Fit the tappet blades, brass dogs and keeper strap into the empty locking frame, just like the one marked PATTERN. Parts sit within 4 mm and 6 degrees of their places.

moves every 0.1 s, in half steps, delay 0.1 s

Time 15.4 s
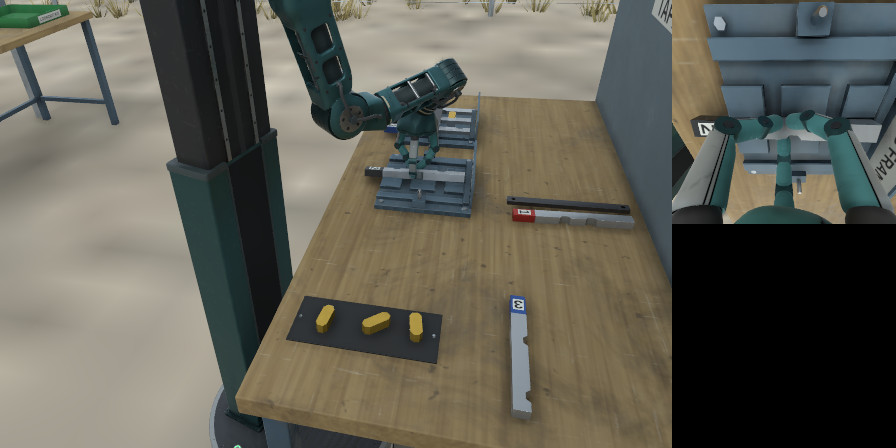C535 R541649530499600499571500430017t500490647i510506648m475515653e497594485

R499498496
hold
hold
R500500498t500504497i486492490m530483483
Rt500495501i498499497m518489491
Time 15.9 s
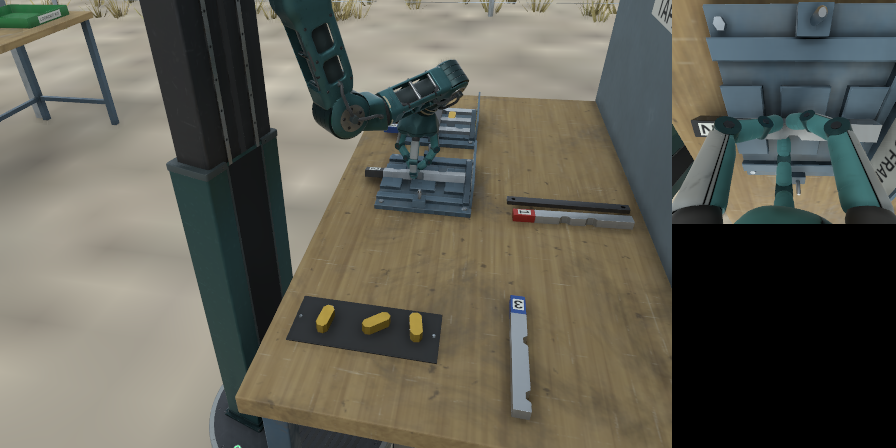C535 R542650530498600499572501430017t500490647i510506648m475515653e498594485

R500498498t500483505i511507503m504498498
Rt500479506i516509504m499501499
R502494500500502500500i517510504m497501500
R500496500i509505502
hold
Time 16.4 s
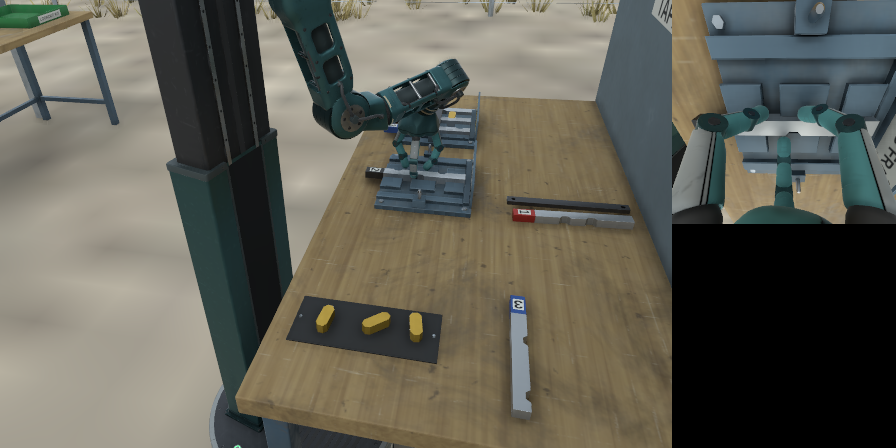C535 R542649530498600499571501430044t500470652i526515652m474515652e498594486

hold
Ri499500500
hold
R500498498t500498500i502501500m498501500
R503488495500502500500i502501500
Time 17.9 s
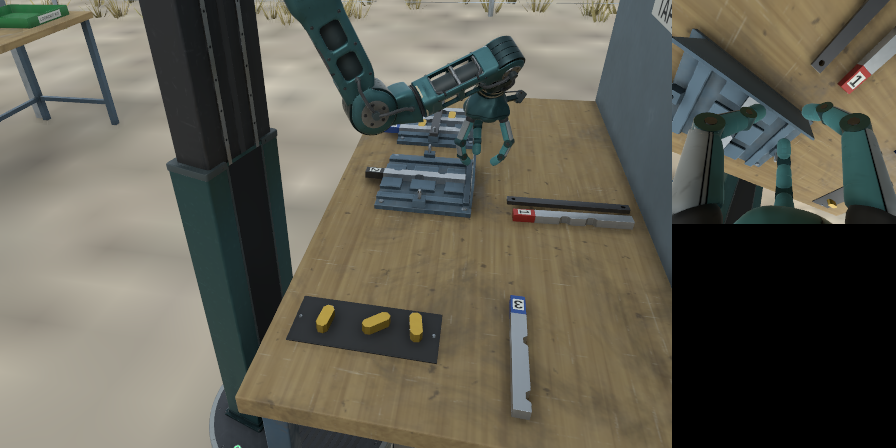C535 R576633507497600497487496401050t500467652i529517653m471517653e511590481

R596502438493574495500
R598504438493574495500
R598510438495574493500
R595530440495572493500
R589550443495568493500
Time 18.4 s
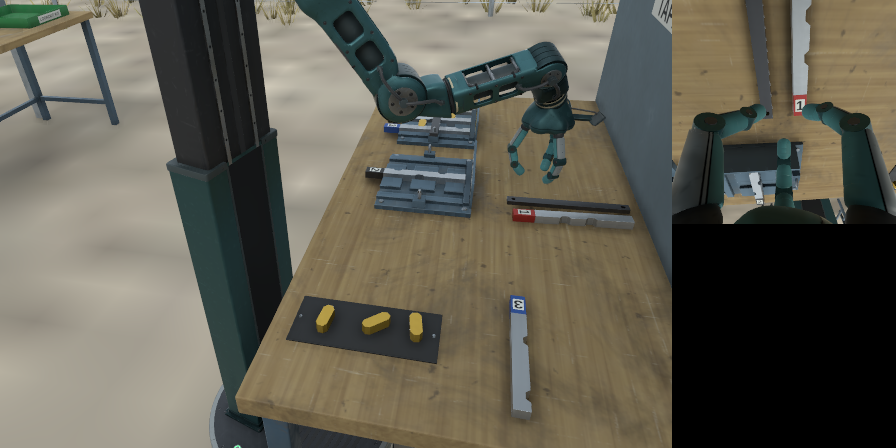C535 R603634490497600495425494434050t500467652i529517653m471517653e524583478

R571562456495554493500
R552566469497538494500
R530552482497522496500
R513530492497510496500
R504514497498504498500
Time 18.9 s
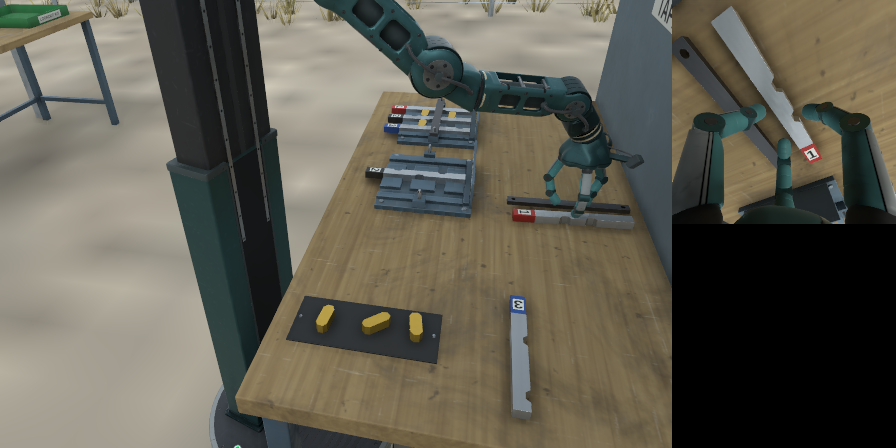C535 R618649481497600493406495468050t500467652i529517653m471517653e539571476

hold
hold
hold
hold
R501502506500498498500
R501504510
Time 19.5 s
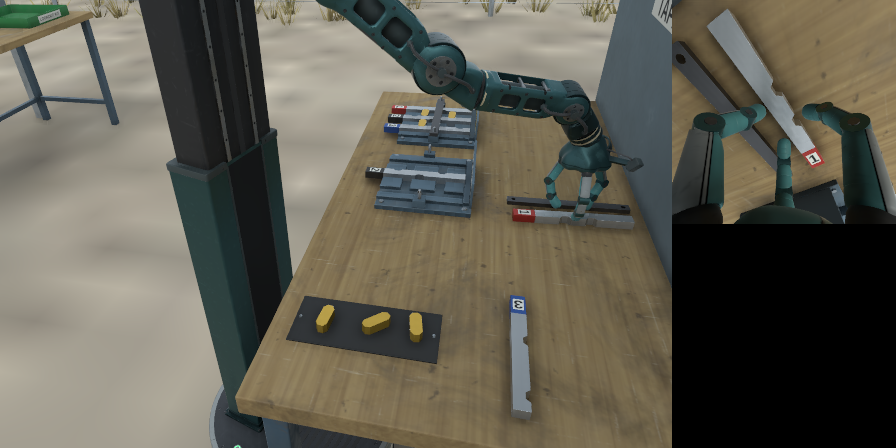C535 R618650480498600493405496469050t500467652i529517653m471517653e540570477

R501508508502498498500
R501512504
R500518500
R500520498t500503500i498499500m502499500
R500516498t500504499i495497498m505497498
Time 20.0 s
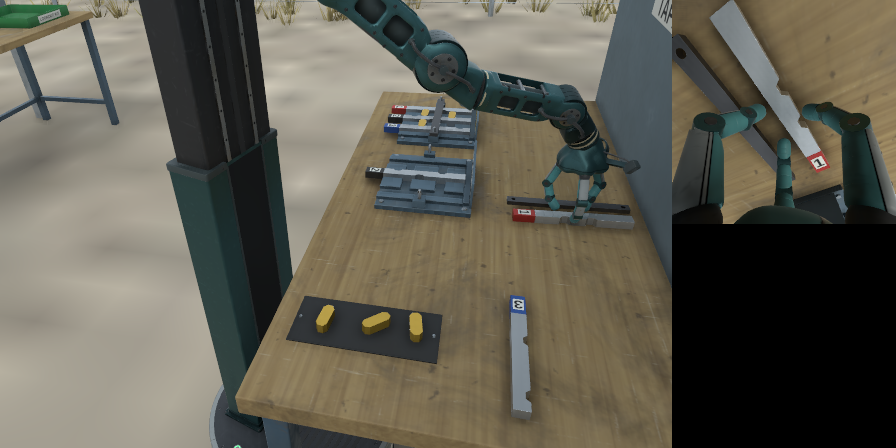C535 R619653482499600493406497467050t500467652i529517653m471517653e542569477

R500510500t500502500i498499500m502499500
Rt500503499i495497499m505497499
Rt500507498i491495497m509495497
Rt500499501i501501501m499501501
R500500500t500502501m501499501
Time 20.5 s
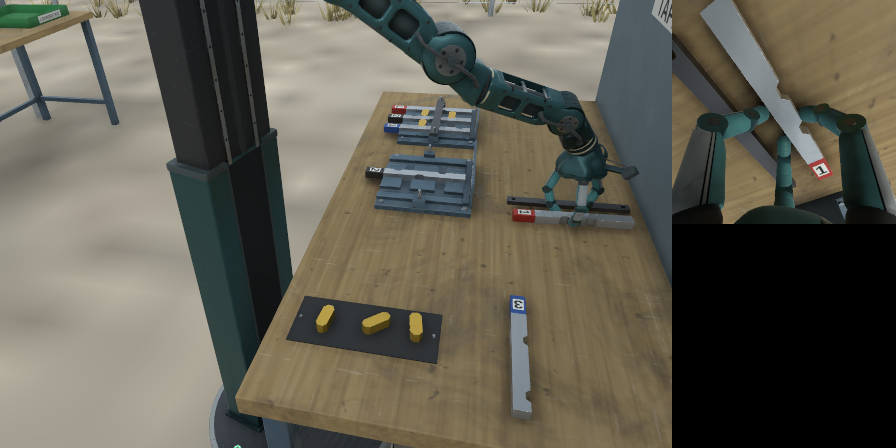C535 R618655482499600493406497467038t500472651i524514652m477513651e544566477

Rt500506502m505497502
Rt500502499i496498499m503498499
Rt500509496i484491494m512493494
Rt500504500i496497500m503498500
Rt500502501i501501500
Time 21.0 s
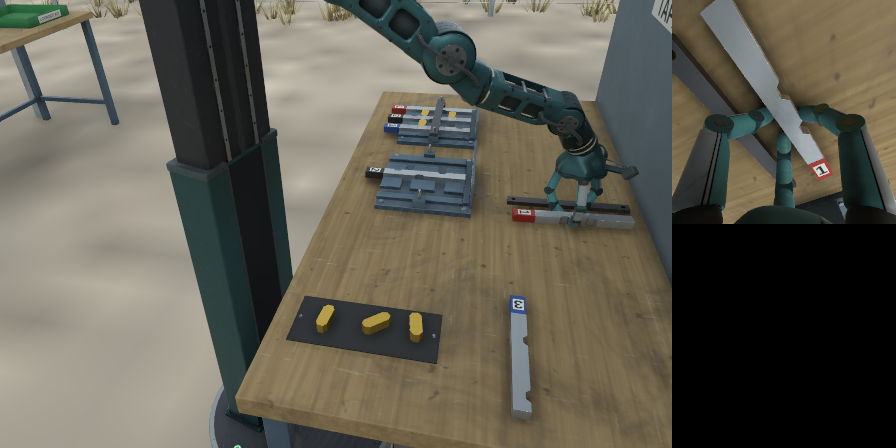C535 R619655482499600493406497467031t500477651i524514652m482510651e544566477

Rt500495502
Rt500505498i489494496m507496496
Rt500514493i478487490m517490489
Rt500522489i470483483m525486483
Rt500511495i477487489m517490490
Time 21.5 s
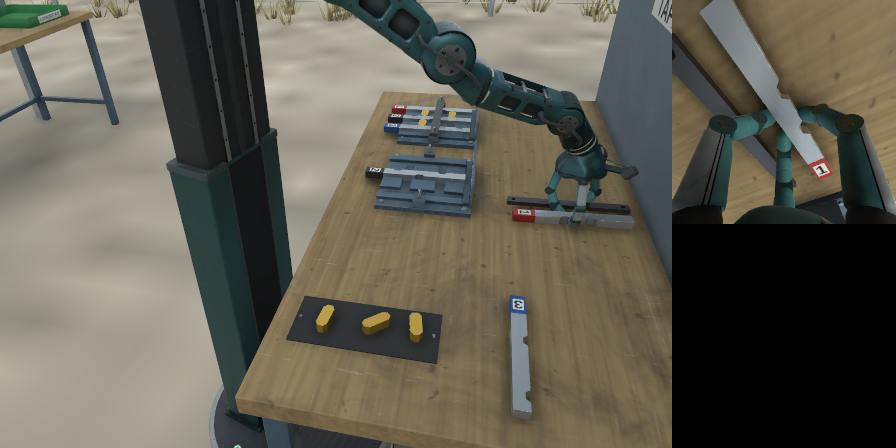C535 R618655482499600493406497467025t500482651i524514652m485509651e544566477

Rt500508496i477487489
R500496498t500507496i475486488m514492491
R500492498
R502484500t500509495i472484485m517490489
R502470500500500500500t500511494i469482483m519489487
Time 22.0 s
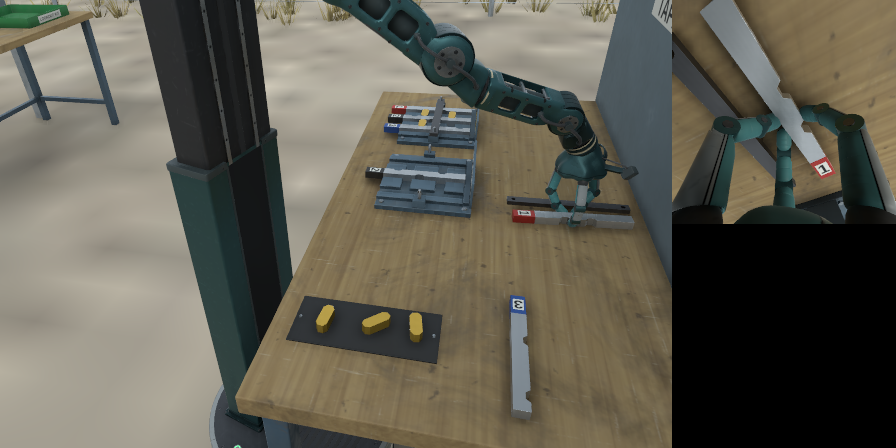C535 R618655482499600493406497467020t500487648i526515653m489507649e543567477

R502464500t500511493i468481481m519489486
R500472500t500510494m518490487
R498478500t500508495i468482482m516491488
Rt500507496i469482482
Ri469482483m515491489
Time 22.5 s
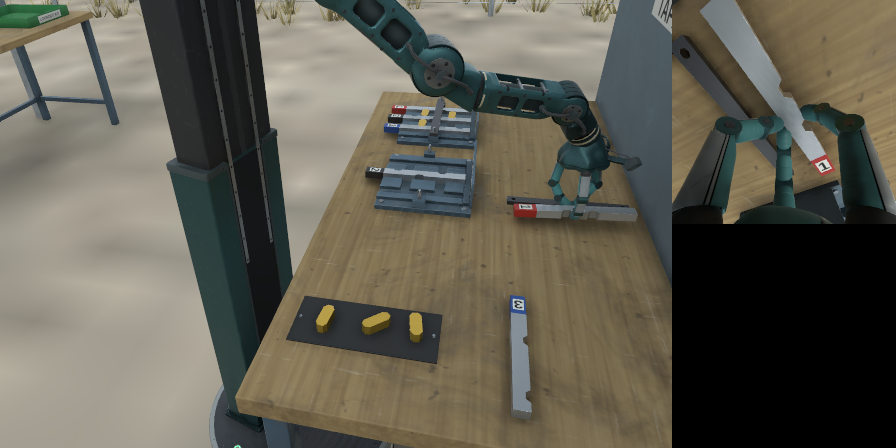C535 R618650482499600494406497467017t500491647i527515654m491505648e539571477

hold
hold
R498480502498498500500t500506496i470483483m514492489
R497464505498492500500t500506497
R491434509500480500500m514492490
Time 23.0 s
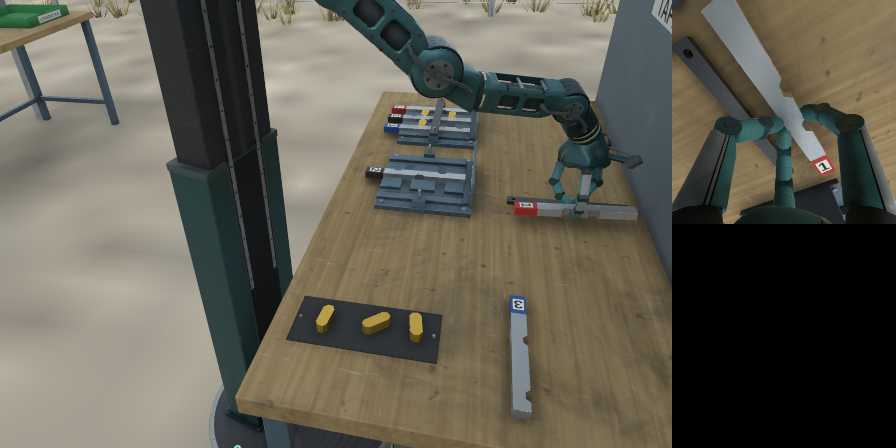C535 R618648482499600493406496467017t500491647i527515654m491505648e539572477

R484406512500466502500
R476392519499452504500
R473394524499440504500
R471414526501434504500i471483484
R471438526501432506500
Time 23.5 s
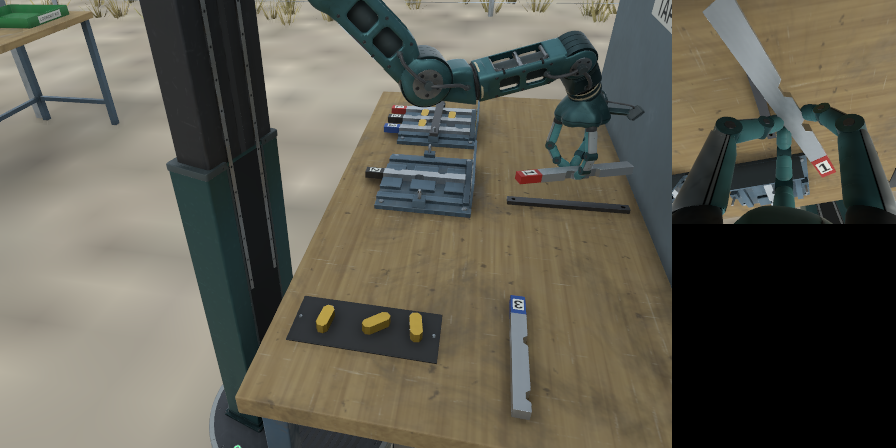C535 R614626486500600492424495435017t500490647i527515654m491505648e535575477

R469466526501432506500
R469486526501432506500t500505497m513492491
R469494526499432506500
R471494526499432506500
R471496526501434506500
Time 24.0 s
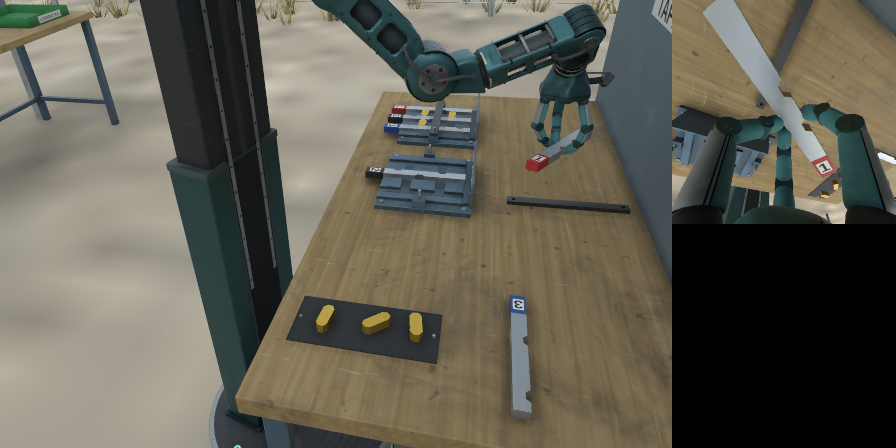C535 R606618493500600492478492403017t500490647i527515654m491505648e537573477

R471496526501434504500
R480494529500436500500
R493494533501440494500
R508496541502444488500
R520498546501448480500
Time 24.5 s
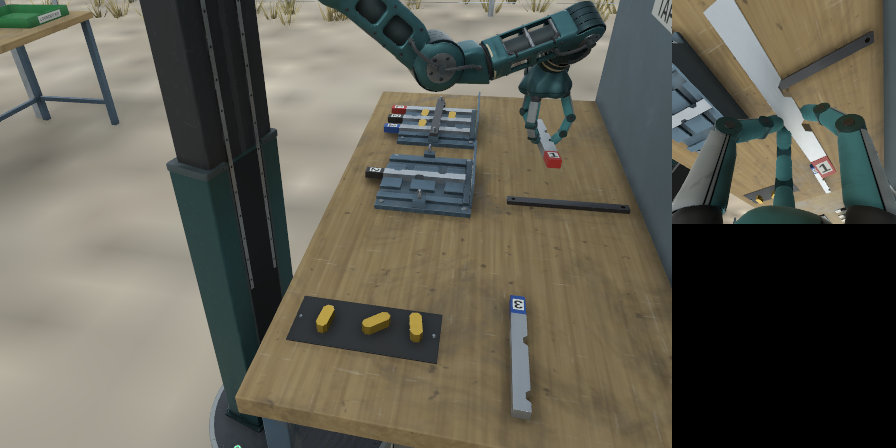C535 R601618501504600493539492408017t500490647i527515654m491505648e540570481

R523498547501448476500
R523498549498444474500
R521498548494442475500
R519498546490440473500
R514498544486436474500
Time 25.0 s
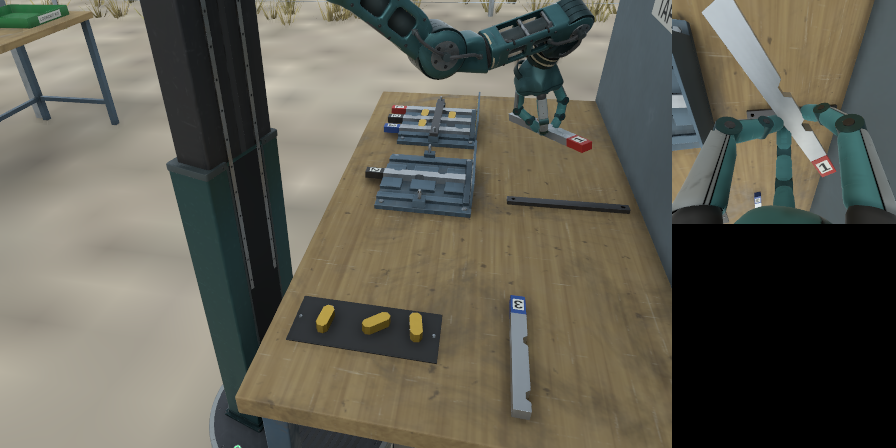C535 R608620514526596500577479440017t500490647i527515654m491505648e542567489

R510496541484436474500
R507494537482434474500
R503494534481432476500
R498494531477432479500
R494494527475432481500
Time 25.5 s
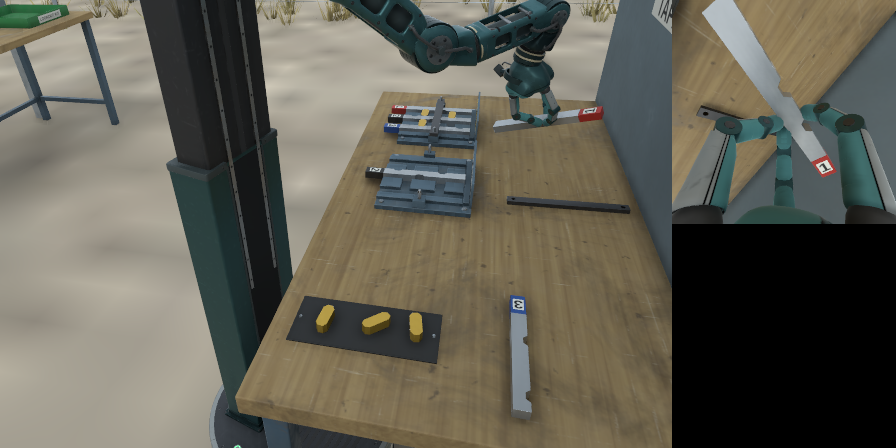C535 R612620526546588508589454499017t500490647i527515654m491505648e539567497

R487492524472432486500
R483490521468432488500
R476492517467432493500
R472492514465432495500
R465490511464434499500
